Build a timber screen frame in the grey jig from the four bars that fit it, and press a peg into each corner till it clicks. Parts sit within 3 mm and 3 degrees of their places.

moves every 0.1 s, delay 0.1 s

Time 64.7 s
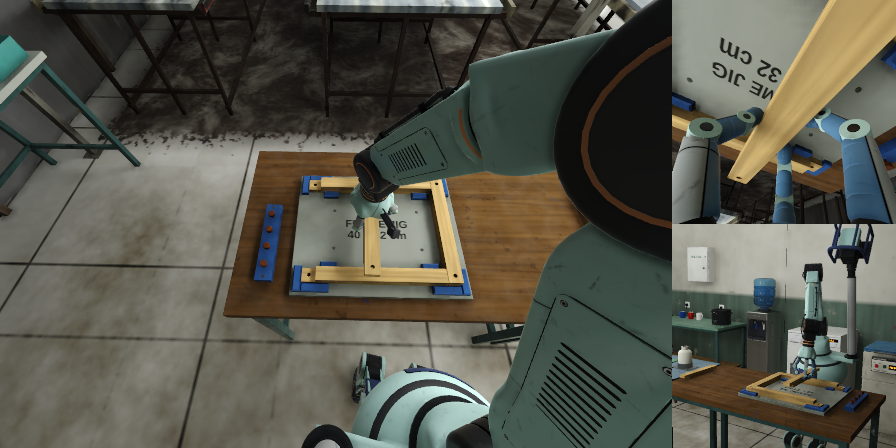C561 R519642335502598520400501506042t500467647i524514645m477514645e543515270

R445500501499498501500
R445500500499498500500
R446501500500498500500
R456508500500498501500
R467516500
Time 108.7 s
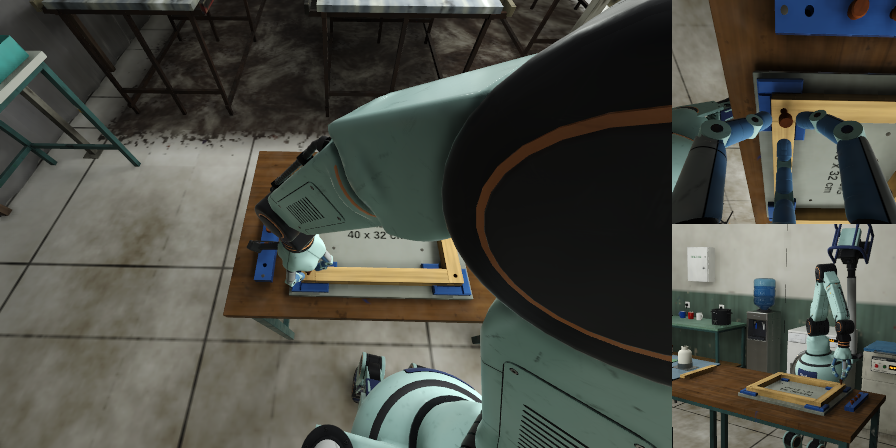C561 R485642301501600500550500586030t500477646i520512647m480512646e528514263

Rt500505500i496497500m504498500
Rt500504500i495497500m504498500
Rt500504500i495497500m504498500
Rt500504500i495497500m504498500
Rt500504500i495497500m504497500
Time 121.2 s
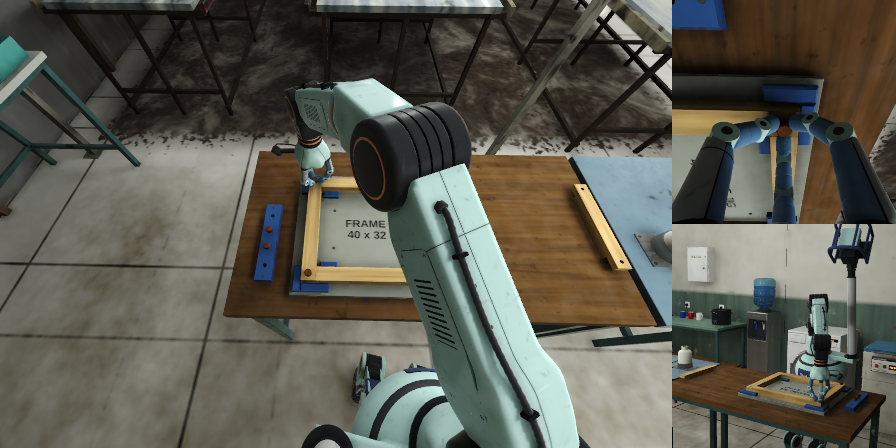C561 R487651372501600499550500586014t500485646i514507646m487507646e521554301

hold
R500497500
R500489500500500501500
R500485500t500501500
R501488499m499500500
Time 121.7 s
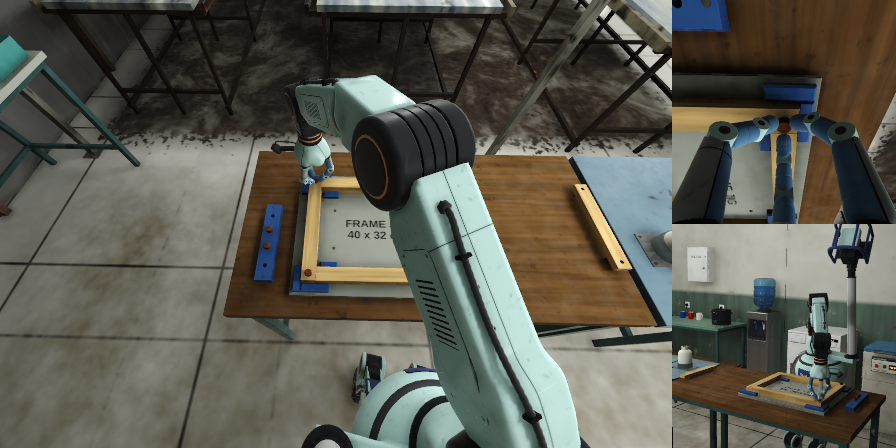C561 R487648372500600500550500586015t500484645i514508646m486508646e521552300

R500494500t500499501i501501501m498501501
R500497501t500497501i502501501
Rt500497501m498501501
R500500500
Rt500504500i496498500m504498500
hold
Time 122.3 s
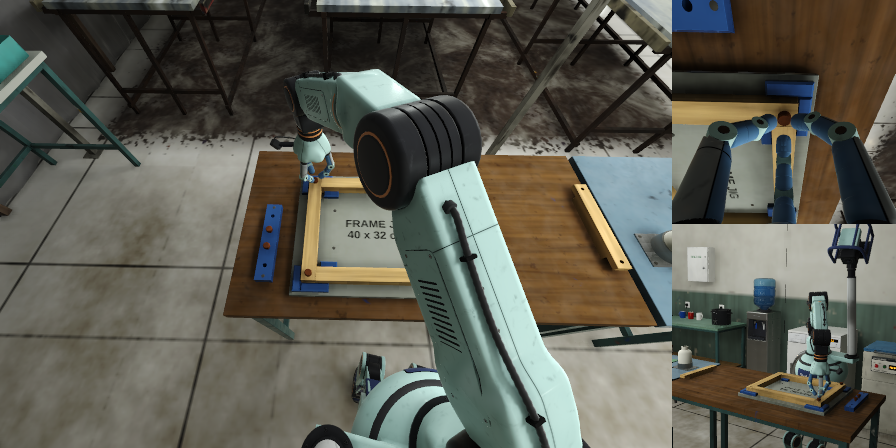C561 R487646372500600499550500586019t500482646i515509646m485509647e522551300

Rt500504500i496498500
Rt500504501i496498500m505498500
Ri496498500m504498500
Rt500504500i496498500m504498500
Rt500505500i496498500m504497500
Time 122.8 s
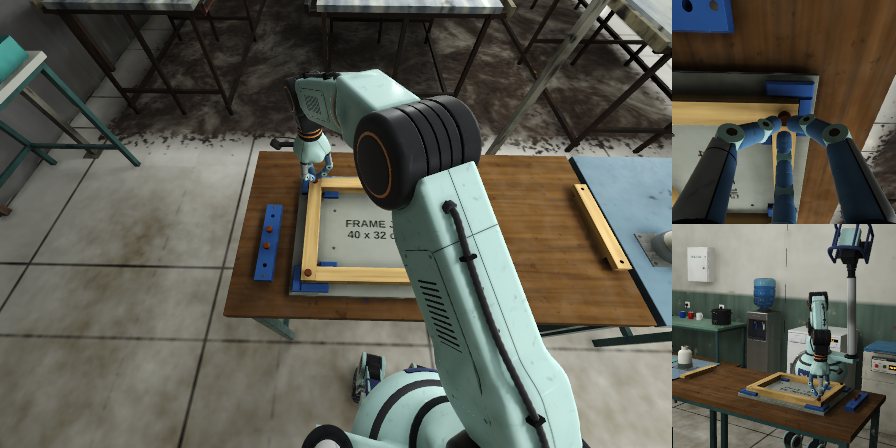C561 R487646372500600499550500586007t500488647i510506647m490506647e522551300

Rt500505500i496498500m504497500
Rt500505500i496497500m504497500
Rt500507496i491495495m509495495
R500502500t500505497i493496496m507496496
R500504500t500505497
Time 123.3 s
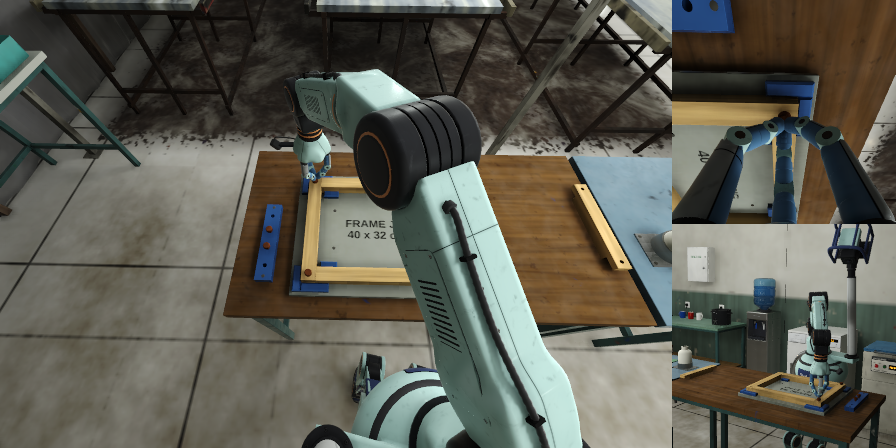C561 R487646372500600499550500586000t500493648i507504648m493504648e522551300

R500507500
R500508500
R500508500
R500510500i494497497
R500510500
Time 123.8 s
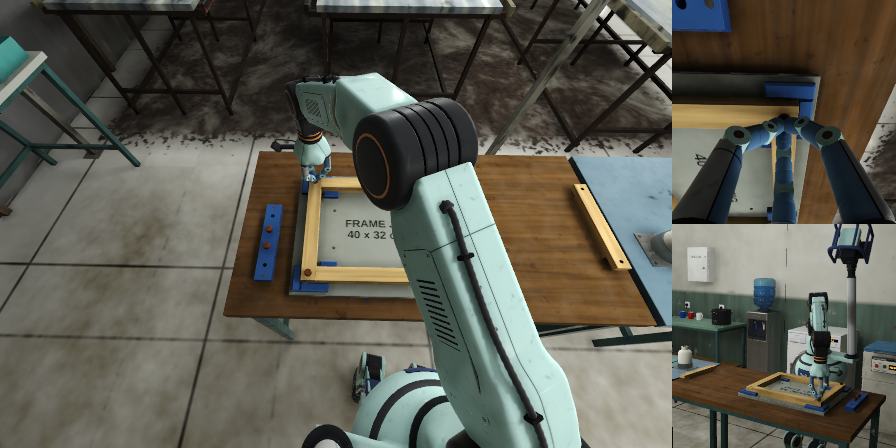C561 R487648372500600500550500586000t500493647i506503647m494503647e521552300

hold
hold
R500501499t500503498i496499498m504499498
R498493497500500500500t500494499i504503499m496504499
R492484486503500501500t500485500i513508500m487508500
R485479473506500503500t500483500i515509500m485509500
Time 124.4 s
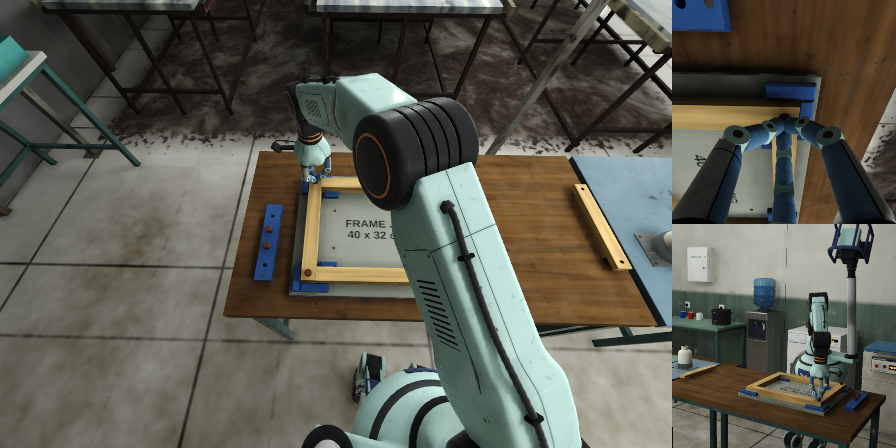C561 R487648371500600500550500586000t500491647i507504647m493504647e522551299

R479486462507500504500
R475495457507499505500
R474500456505499504500
R474500456502500503500m499500500
R474499457
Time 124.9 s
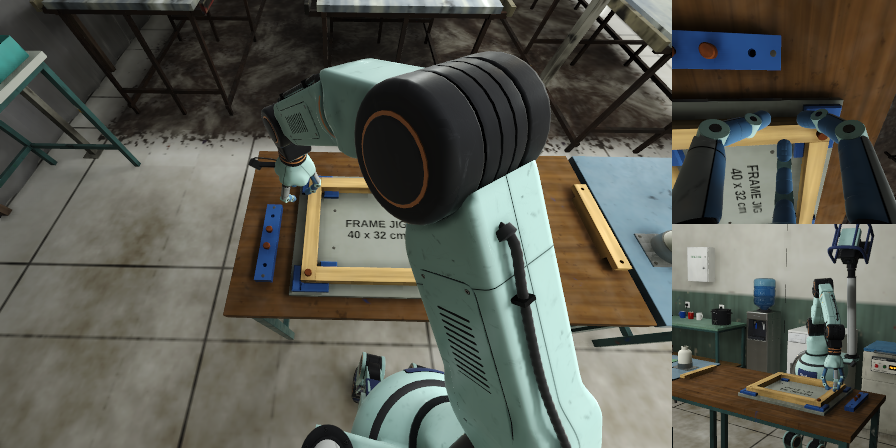C561 R475642352494599512550493586034t500475647i522513647m479513647e521533285

R473499457497500500500
R473501457494500497500
R474502459492500495500
R477508464492500495500
R482515472494500496500
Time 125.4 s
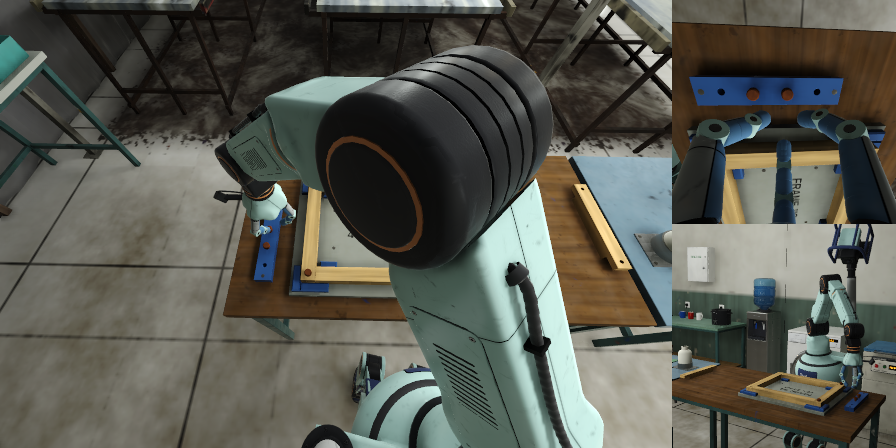C561 R461642329497600506550497586035t500475647i522513647m478513647e514529276

R489517484496500497500
R496513494
R500508499
hold
hold
